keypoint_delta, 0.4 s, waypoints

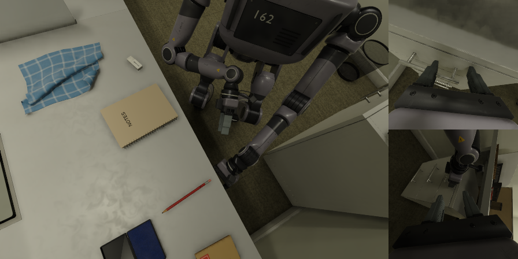R 193 656 223, -10 50 -86, -3 -87 -50, 46. L 158 781 19, -60 64 -49, -64 0 77, 70. Camera 848, 11 94 32, 99 -12 0

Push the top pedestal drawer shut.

R499500499500501500500501500 L500501501496498501503498495
